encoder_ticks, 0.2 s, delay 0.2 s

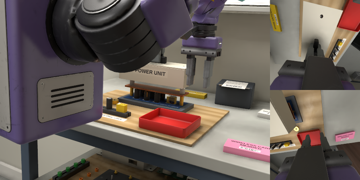R joints 135 30 43 100 -30 -80 63, 506 -163 125, 0 0 -100, 11 -99 0, 35. L joints 117 6 63 63 -25 -100 -4, 576 18 164, 0 0 -100, -99 -13 0, 13. Torso joints 680. Base. Camera -258 -519 288, 78 58 -23, 61 -79 5
3587,2388,2532,3188,1703,1140,2760,35,3382,2119,2761,2770,1769,915,2004,13,680,0,0,2048

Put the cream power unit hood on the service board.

3587,2388,2532,3189,1703,1140,2760,35,3464,2186,2688,2865,1810,956,2208,0,680,0,0,2048
